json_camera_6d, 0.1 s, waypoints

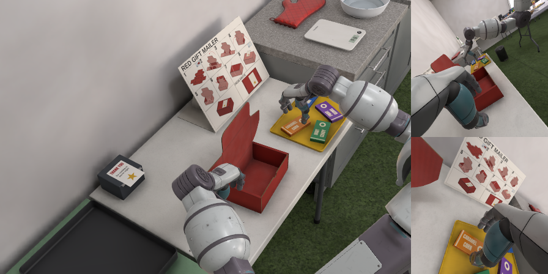R 342 -87 1871, 14 68 72, -61 -52 61, 68, tips 21 14 153, 30 103 154, 6 103 154. L 79 180 1526, 17 60 78, -51 74 -45, 59, tips 21 -18 153, 30 -98 154, 6 -98 155. Base. Camera 1338, -8 -72 -69
{"right": {"position": [0.342, -0.087, 1.871], "rotation": [-0.783, 0.524, -0.336, -0.605, -0.515, 0.607], "gripper": 0.068, "thumb": [0.021, 0.014, 0.153], "index": [0.030, 0.103, 0.154], "middle": [0.006, 0.103, 0.154]}, "left": {"position": [0.079, 0.180, 1.526], "rotation": [0.845, 0.317, -0.430, -0.505, 0.735, -0.451], "gripper": 0.059, "thumb": [0.021, -0.018, 0.153], "index": [0.030, -0.098, 0.154], "middle": [0.006, -0.098, 0.155]}, "base": [0.000, 0.000, 0.000]}

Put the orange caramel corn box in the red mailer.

{"right": {"position": [0.342, -0.063, 1.897], "rotation": [-0.773, 0.534, -0.343, -0.617, -0.509, 0.600], "gripper": 0.069, "thumb": [0.021, 0.014, 0.153], "index": [0.030, 0.103, 0.154], "middle": [0.006, 0.103, 0.154]}, "left": {"position": [0.079, 0.180, 1.526], "rotation": [0.843, 0.317, -0.435, -0.509, 0.731, -0.455], "gripper": 0.060, "thumb": [0.021, -0.019, 0.153], "index": [0.030, -0.098, 0.154], "middle": [0.006, -0.098, 0.155]}, "base": [0.000, 0.000, 0.000]}
